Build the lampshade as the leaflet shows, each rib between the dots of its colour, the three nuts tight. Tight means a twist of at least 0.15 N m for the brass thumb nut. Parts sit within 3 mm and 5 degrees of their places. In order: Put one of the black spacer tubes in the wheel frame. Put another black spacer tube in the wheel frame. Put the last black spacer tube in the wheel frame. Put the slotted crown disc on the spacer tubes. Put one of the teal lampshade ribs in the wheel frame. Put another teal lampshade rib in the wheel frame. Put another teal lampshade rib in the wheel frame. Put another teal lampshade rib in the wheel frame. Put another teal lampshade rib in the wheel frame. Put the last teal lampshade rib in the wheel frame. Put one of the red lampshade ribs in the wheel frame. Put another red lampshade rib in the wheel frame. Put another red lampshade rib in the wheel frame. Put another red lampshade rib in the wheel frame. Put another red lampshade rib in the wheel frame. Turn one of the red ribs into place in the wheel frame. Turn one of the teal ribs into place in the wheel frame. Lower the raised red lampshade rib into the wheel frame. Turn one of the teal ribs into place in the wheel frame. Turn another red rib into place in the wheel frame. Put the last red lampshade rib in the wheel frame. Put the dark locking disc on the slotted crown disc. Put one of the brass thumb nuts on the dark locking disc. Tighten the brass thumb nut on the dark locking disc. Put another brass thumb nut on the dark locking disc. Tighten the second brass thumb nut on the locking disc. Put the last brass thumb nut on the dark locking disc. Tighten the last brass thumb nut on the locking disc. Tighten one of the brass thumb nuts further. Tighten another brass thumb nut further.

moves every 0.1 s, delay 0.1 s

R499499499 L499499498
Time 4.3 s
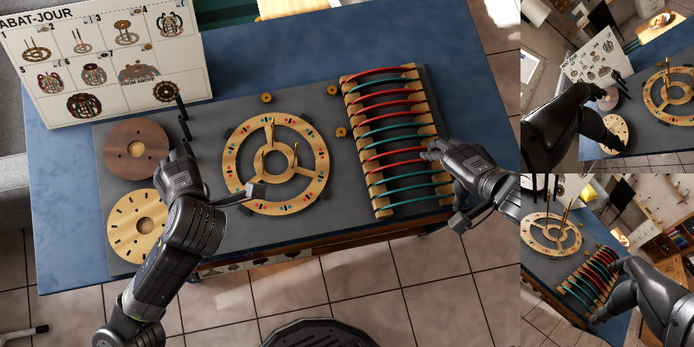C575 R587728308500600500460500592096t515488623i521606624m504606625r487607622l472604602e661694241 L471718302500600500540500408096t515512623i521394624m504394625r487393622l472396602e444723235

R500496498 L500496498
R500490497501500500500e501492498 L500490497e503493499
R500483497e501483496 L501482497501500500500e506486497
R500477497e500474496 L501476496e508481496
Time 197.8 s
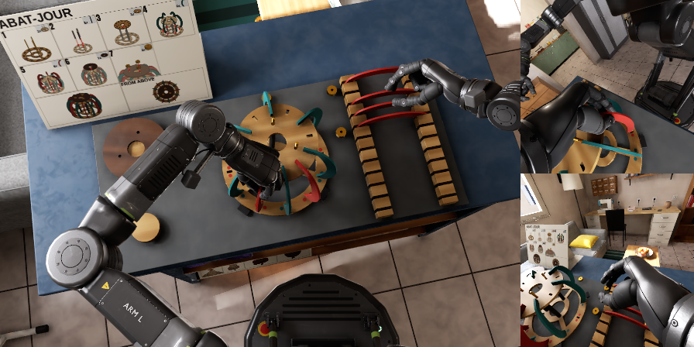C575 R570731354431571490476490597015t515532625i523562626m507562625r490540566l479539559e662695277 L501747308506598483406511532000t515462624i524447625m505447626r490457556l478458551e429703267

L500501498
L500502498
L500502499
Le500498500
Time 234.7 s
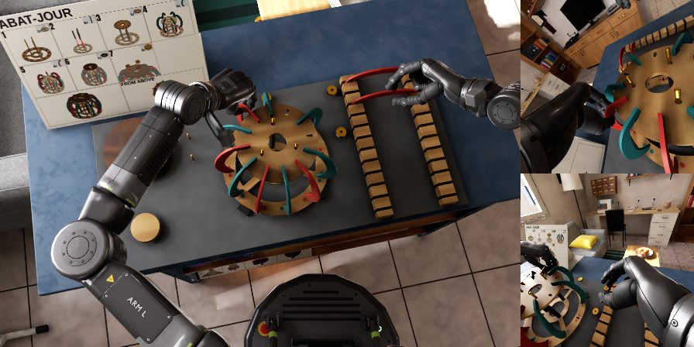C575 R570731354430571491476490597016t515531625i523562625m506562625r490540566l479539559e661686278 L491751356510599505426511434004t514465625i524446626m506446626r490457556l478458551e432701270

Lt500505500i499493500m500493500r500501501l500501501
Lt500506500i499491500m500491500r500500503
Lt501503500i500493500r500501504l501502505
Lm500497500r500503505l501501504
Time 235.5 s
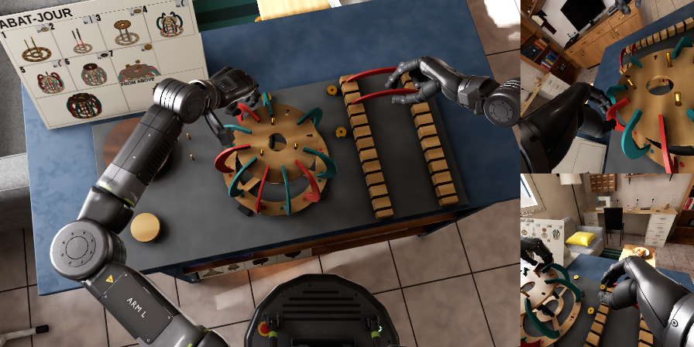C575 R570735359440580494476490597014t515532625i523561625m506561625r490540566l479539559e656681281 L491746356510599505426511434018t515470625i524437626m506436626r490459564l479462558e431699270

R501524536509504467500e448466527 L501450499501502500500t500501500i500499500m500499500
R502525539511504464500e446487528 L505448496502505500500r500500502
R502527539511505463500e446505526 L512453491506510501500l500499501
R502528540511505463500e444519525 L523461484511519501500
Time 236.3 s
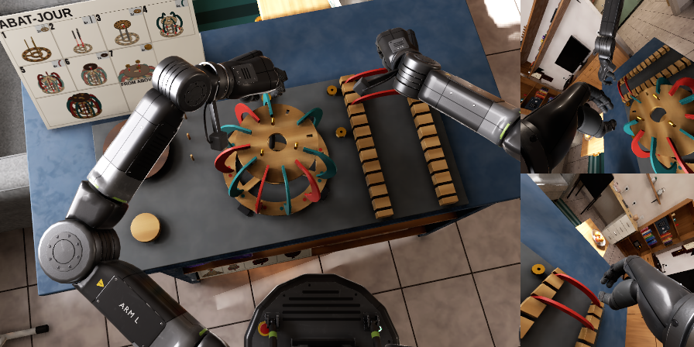C575 R574760389526595519476487596014t515532625i523561625m506561625r490540566l479539559e615688299 L506716346516595526405522480020t515471625i524436626m506436626r490459566l479461560e431693271

R502524502e491526500 L534482477517530500500
R501511498 L534482477517530500500
L533483477517530501500
L533482477517530501500e514501514
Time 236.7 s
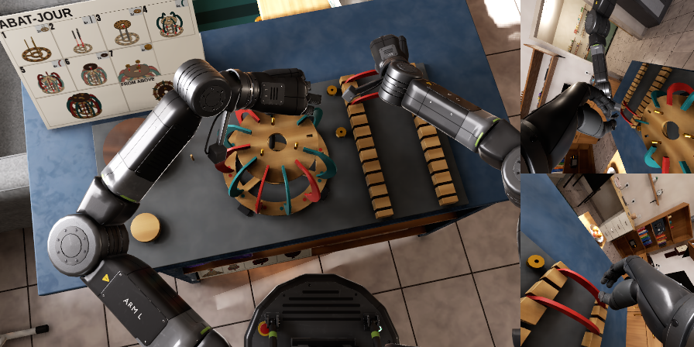C575 R574767389529594520476487596014t515532625i523561625m506561625r490540566l479539559e613695299 L520708338530587539406520527020t515471625i524436626m506436626r490459566l479461560e435695275

L530483479515528500500e515498515
L524486484512522500500
L517491489508515500500
L509495494504507500500
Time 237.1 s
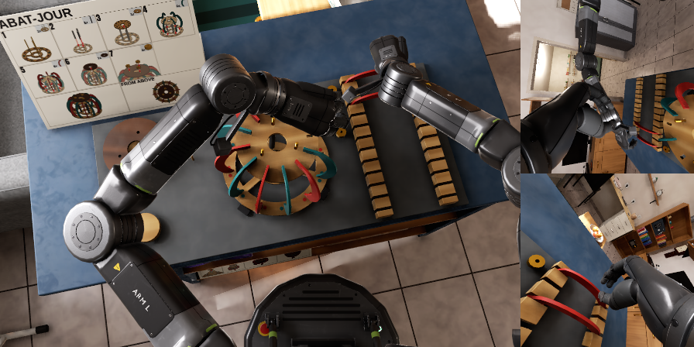C575 R574767389529594520476487596014t515532625i523561625m506561625r490540566l479539559e613695299 L531703331543579543420512559020t515471625i524436626m506436626r490459566l479461560e440694280

hold
hold
R501499499 L500499499500500500500
L501499499
hold
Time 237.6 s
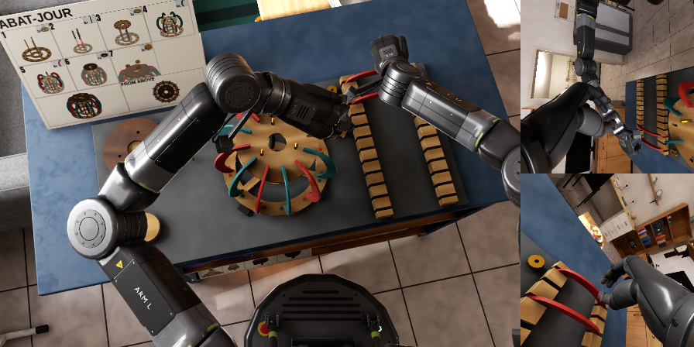C575 R574767390529594520476487596014t515532625i523561625m506561625r490540566l479539559e613695299 L531702331544579543421511561020t515471625i524436626m506436626r490459566l479461560e440694280

R502499499
hold
hold
hold
R503506499
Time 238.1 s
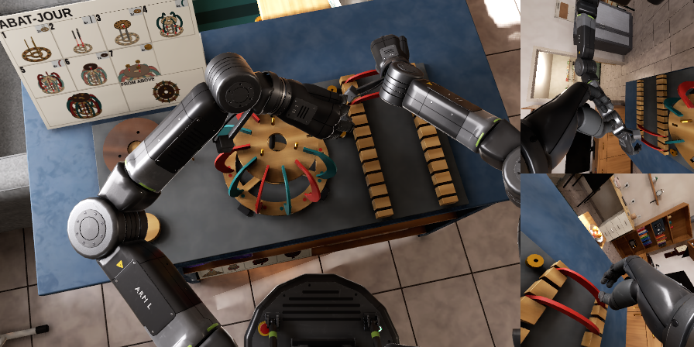C575 R575767390529594520476487596014t515532625i523561625m506561625r490540566l479539559e613695299 L532703331544579543421511561020t515471625i524436626m506436626r490459566l479461560e441694280

R504513499
R503517499
R502515499t500503500i500497500m500498500
R501508499t500505500i500495500m500495500
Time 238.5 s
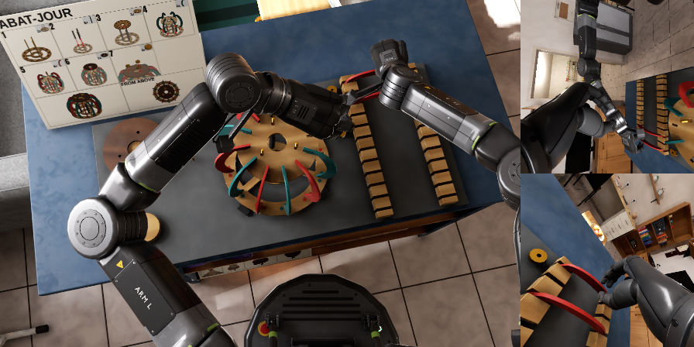C575 R576773390529594520476487596013t515533625i523561625m506561625r490540566l479539559e612699299 L532703331544579543421511561020t515471625i524436626m506436626r490459566l479461560e441694280

Rt500506500i500495500
Rt500505500i500495500m500495500
Rt500505500i500495500m500495500
Rt500501500i500494500m501500500
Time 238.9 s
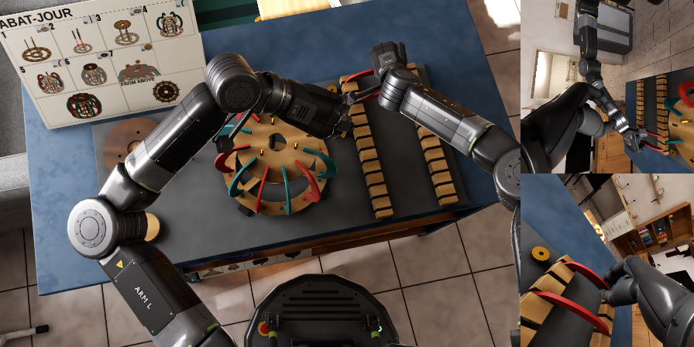C575 R576774390529594520476487596003t515538625i524555626m506555626r490540566l479539559e612700299 L532702331544579543421511561020t515471625i524436626m506436626r490459566l479461560e441694280

Rt500508497i500497498m500498498r500500499
Rt501515494i499495497m500495497r500500497l500500498
Rt502520492i498493496m499493496
Rt502517493r500500497l501500497
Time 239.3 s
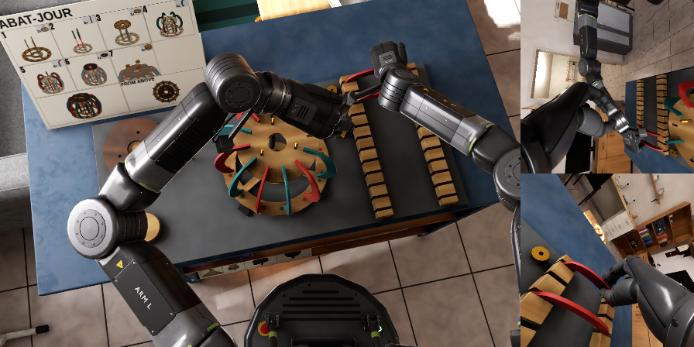C575 R576774390529594520477487596000t515540624i524555626m507555625r490540564l479539558e612700299 L531703331544579543421511561020t515471625i524436626m506436626r490459566l479461560e441694280

Ri498491496m499492496r500500497
Rr500500497l501501498
R500498499r500500497l500500498
hold
Rt502517494r500501497l500500498
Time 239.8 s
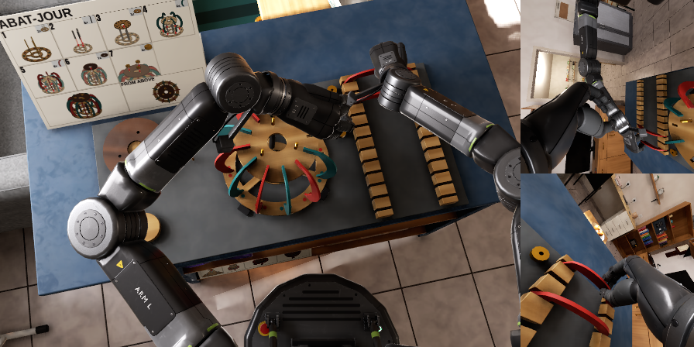C575 R576774390529594520477487596000t515540624i524554625m506555625r490540559l479539554e612700299 L532703331544579543421511561020t515471625i524436626m506436626r490459566l479461560e441694280

hold
hold
R501486498m500493497r500501498l500501498
R501472498e507482501
R501459498500499500500e509473501
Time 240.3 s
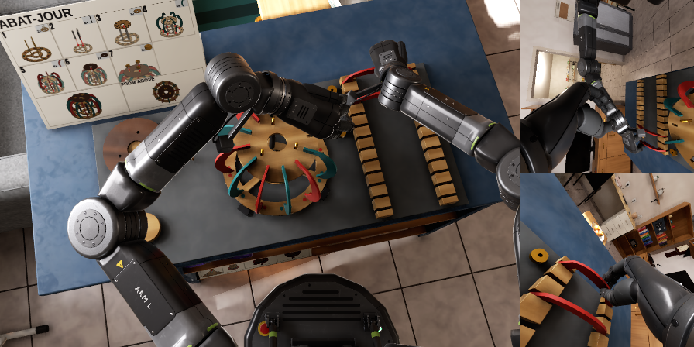C575 R575769390529594520477486596000t516540624i524555625m507555625r490541557l478541551e614696299 L531703331544579543421511561020t515471625i524436626m506436626r490459566l479461560e441694280

R499453496499498501500i497490497r499501499l500501499e510469500
R494452489496495505500
R488455482492490509500
R482464474489485512500
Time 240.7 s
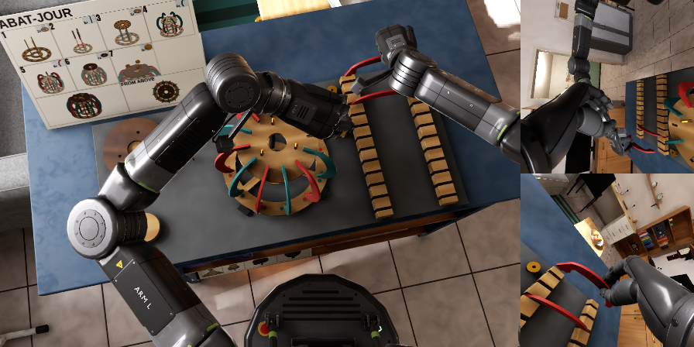C575 R572750386522596517470490595000t515540624i524554626m507555625r490542556l478542551e621684298 L531703331544579543421511561020t515471625i524436626m506436626r490459566l479461560e440694280

R478471468487482515500
R476476465486480517500
R474476464486479518500
R474477464486479518500
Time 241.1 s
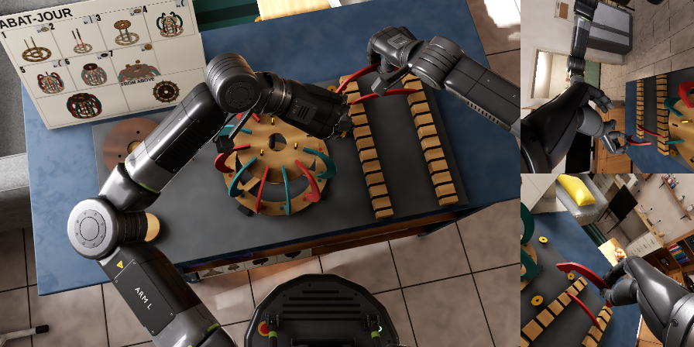C575 R561739371497600501446497584000t515540624i523554626m507555625r490542556l478542551e631683295 L532703331544579543421511561020t515471625i524436626m506436626r490459566l479461560e441694280

R474478465486479518500
R474478465485479518500
R474480466486480518500 L501501501
R478483471488483515500e492514503 L507514509
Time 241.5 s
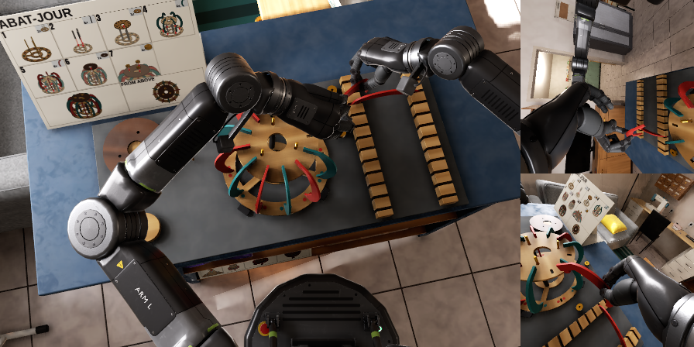C575 R549730356475594478425496566000t515540624i523554626m507555625r490542556l478542551e633690295 L532703331544579543421511561020t515471625i524436626m506436626r490459566l479461560e441694280

R485488480491488511500 L512526516
R492493489495493506500 L510522512
L504508505
hold
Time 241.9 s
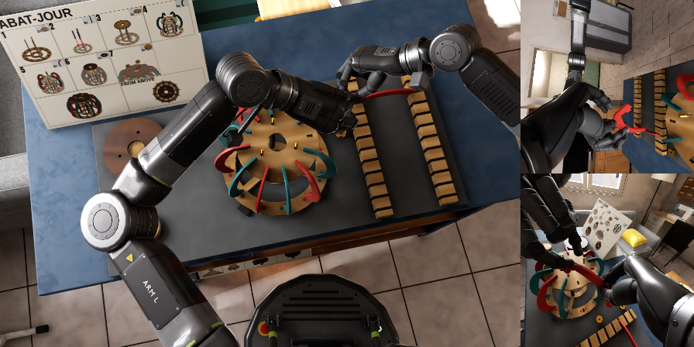C575 R545727351469589467418493557000t515540624i523554626m507555625r490542556l478542551e631692295 L535711336544579542421511561020t515471625i524436626m506436626r490459566l479461560e444698283

R500499498
hold
hold
hold
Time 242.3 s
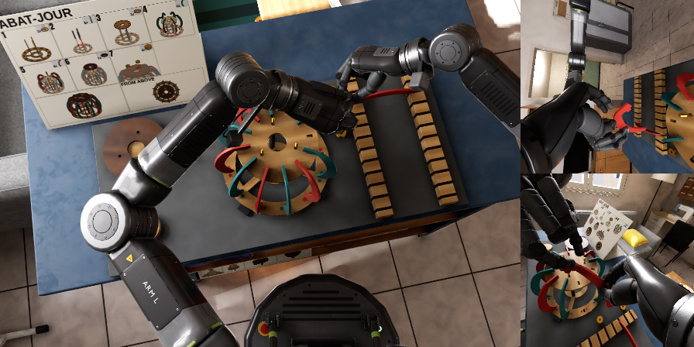C575 R545727351469589467418493557000t515540624i523554626m507555625r490542556l478542551e631692295 L535710336544579543421511561020t515471625i524436626m506436626r490459566l479461560e444698283

hold
L501499498
R500500498
hold
hold
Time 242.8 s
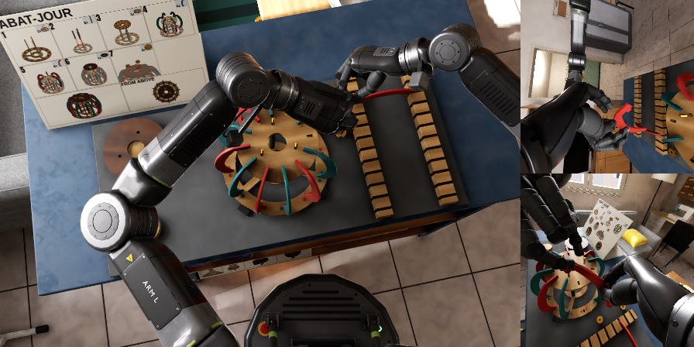C575 R545727351469589467418493557000t515540624i523554626m507555625r490542556l478542551e631692295 L535710336544579543421511561020t515471625i524436626m506436626r490459566l479461560e444698283

hold
L504507504500498498500
L507516508501496497500
L509521511501496498500
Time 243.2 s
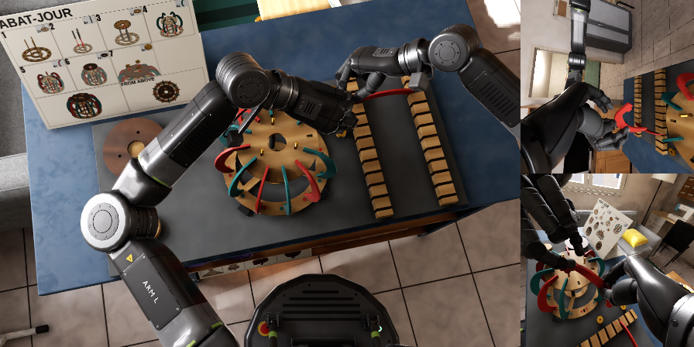C575 R545727351469589467418493557000t515540624i523554626m507555625r490542556l478542551e631692295 L536713337545578543420513559020t515471625i524436626m506436626r490459566l479461560e444700283

L509518511t500496500i500504500m500504500
L506511507t500494500i500506500m500506500
Rt503517493i498490495r500501500 Lt500494500i500506500m500506500
Lt500494499i500506499m500506499
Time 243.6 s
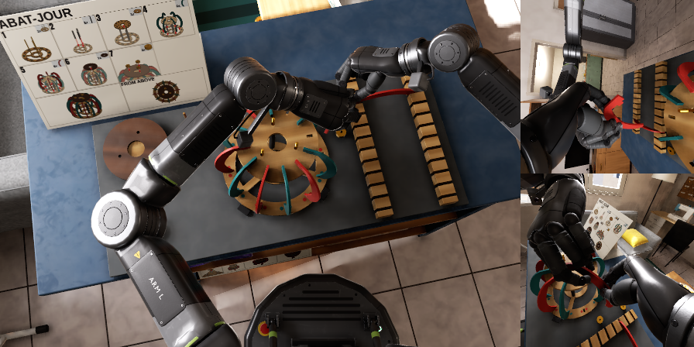C575 R545727351469589467418493557000t515540624i523554626m507555625r490542556l478542551e631692295 L538719341544577545419513557011t515467625i524440626m506440626r490459566l479461560e447703284

Lt500494500i500506500m500506500
Li500506500m500506500
Lt500500499m500501500
Lt501494497i499503498m500503497r500500499l500500499
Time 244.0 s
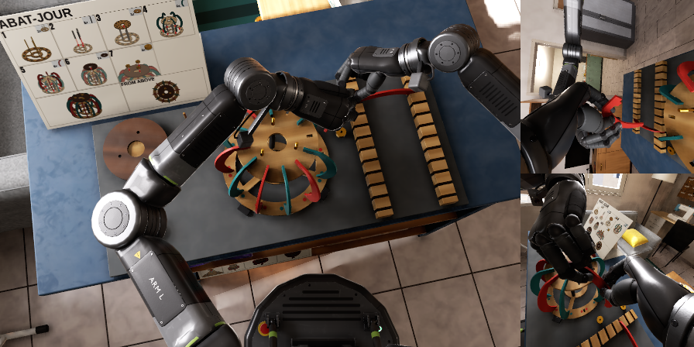C575 R545727351469590467418493557000t516540624i524555625m507555625r490543556l478542551e631692295 L538719341544577545419513557002t515463625i524446626m506446627r490459566l479461560e447703284

Lt501486495i498505497m499505496r500500497l500500497
L501499499t502482494i498506497m499507496l501500497
Li498507497r500500497
Rt502513496i498492497m499495498 Lm500508496r500500497l501499498
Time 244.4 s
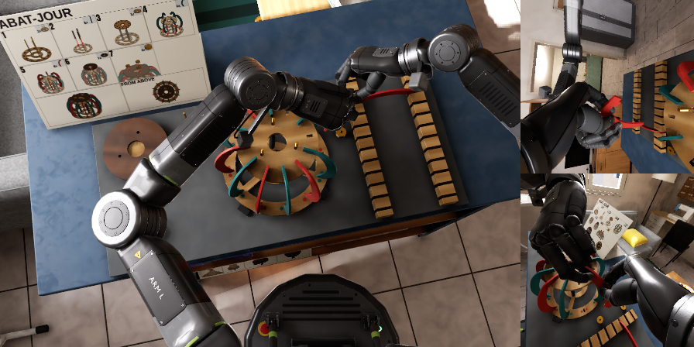C575 R545727351469589467418493557000t516540624i524554625m507555625r490543556l478542551e631692295 L538719341544577545419513557000t515461624i523446625m506446625r490459564l479461557e447703284

Rt501504499i499497499m500498499 Li498508496r500500497l501500498
Rt500499500i500501500m500501500 Lr500500497l500500498
Ri500501500 Li499508497r500500497l500500498
Rt500499500i500502500m500502500
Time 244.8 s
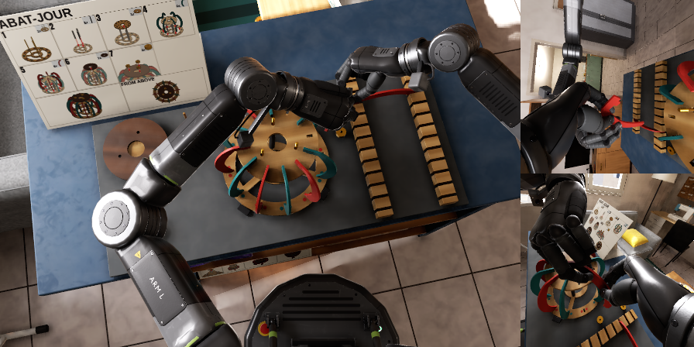C575 R545727351469589467418493557003t516538625i524556625m507556625r490543556l478542551e631692295 L538719341544577545419513557000t515460624i523446625m507446625r490460560l479460554e447703284

Rt500498500i500502500m500502500 Lr500499497l500499498
R501497500t500494500i500506500m500505500r500499501l500499501
R503490503i500505500r500499502
R506482505500502500500r500498506l500499504 L500499500r499499499l500499499
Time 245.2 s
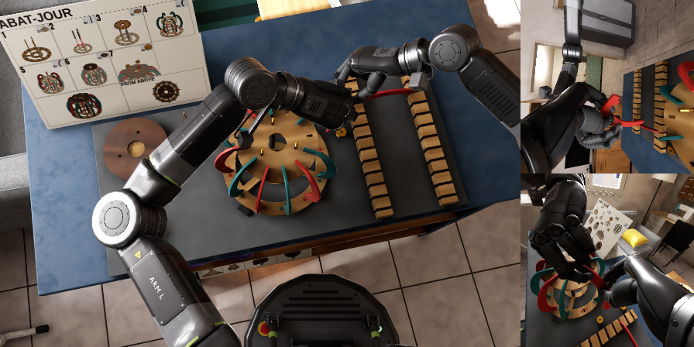C575 R545727351469589467418493557011t516534625i524560625m507560625r490542556l478541551e630692296 L538719341544577545419513557000t515460624i524446625m507446625r490459557l479459552e447703284

R513482500501510499500t499498500m499501500r500499504 L496502507500497500500t500492497i498505498m499505498e499497500
R520489492502518498500l501499506 L492505515501494500500i499503499r500499499l500499499
R525501483503525498500r500498503 L487508525502491501500r500499499
R525511476503528498500r500498503l501499504e548477473 L484511531502489502500i499504499m500506498
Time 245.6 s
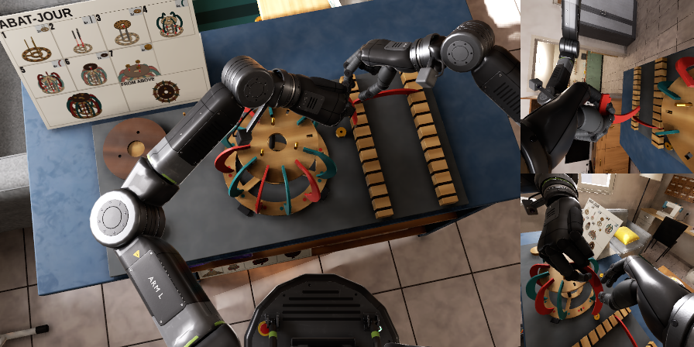C575 R551721351466591475429493571015t515531625i524562625m506562625r490541561l478540557e643686290 L536721346542577548416513553000t516459623i523448625m506446625r490458556l478458551e446703284

R523516473503528499500r500499503 L481515530497489504500
R521516473502527499500e530485478 L479517526491491506500t499491496
R520516473502527498500r500501501 L479519523485493508500t499488496i499505498m500506497
R521518472503529498500r500501501 L479523518478495510500t499487495m499507497
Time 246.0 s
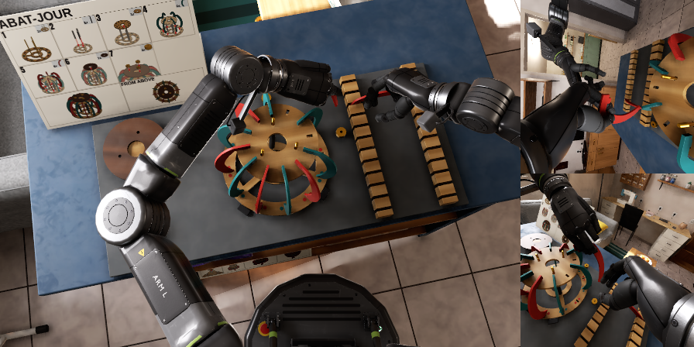C575 R560728341462592493462491592016t515531625i524562625m506562625r490539565l479539559e657679280 L527728358530583547409510540000t516459623i523448625m506447625r490457556l478458551e451701287

R522518473503529498500r500501501e515528490 L480529510475497510500t499486494m499507496
R518513479503525499500 L485531502478498508500t499485494i498506498m499508496
R512508486502517499500r500500501 L490532497484499506500
R505503493501509499500 L495525496
